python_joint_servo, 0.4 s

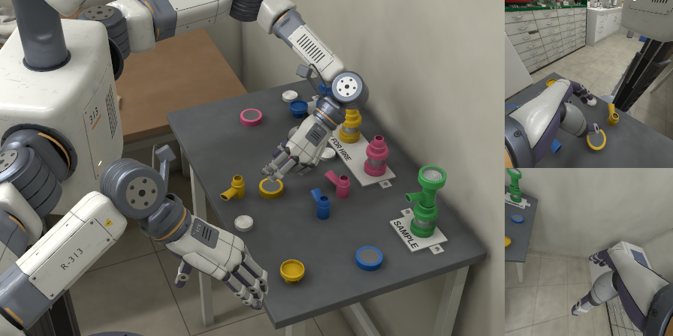R joints 114 88 -83 135 85 -86 47, 401 -330 320, 0 0 -100, 100 0 0, 96, tips 15 -12 123, 21 106 124, 4 106 125, -13 107 122, -28 104 102. L joints 90 44 -111 85 143 -83 -57, 420 184 120, -62 10 -78, 15 99 1, 50, tips 15 -15 125, 24 -80 126, 7 -80 125, -10 -40 66, -22 -40 59. Torso joints 740. Base. Camera 561 -1046 1186, -11 74 -66, 99 14 -1
right.servo_j([1.989, 1.544, -1.450, 2.359, 1.491, -1.500, 0.818])
right.gripper.move(0.096)
right.move_thumb(0.015, -0.012, 0.123)
right.move_index(0.021, 0.106, 0.124)
right.move_middle(0.004, 0.106, 0.125)
right.move_ring(-0.013, 0.107, 0.122)
right.move_little(-0.028, 0.104, 0.102)
left.servo_j([1.574, 0.765, -1.931, 1.487, 2.497, -1.454, -0.994])
left.gripper.move(0.050)
left.move_thumb(0.015, -0.015, 0.125)
left.move_index(0.024, -0.080, 0.126)
left.move_middle(0.007, -0.080, 0.125)
left.move_ring(-0.010, -0.040, 0.066)
left.move_little(-0.022, -0.040, 0.059)
torso.move(0.740)
base.move(0.000, 0.000, 0.000)

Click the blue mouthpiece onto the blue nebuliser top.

right.servo_j([1.988, 1.545, -1.451, 2.360, 1.489, -1.498, 0.818])
left.servo_j([1.649, 0.919, -1.943, 1.718, 2.177, -0.837, -0.739])
left.gripper.move(0.044)
left.move_thumb(0.015, -0.020, 0.124)
left.move_index(0.024, -0.077, 0.126)
left.move_middle(0.007, -0.076, 0.125)
left.move_ring(-0.010, -0.041, 0.066)
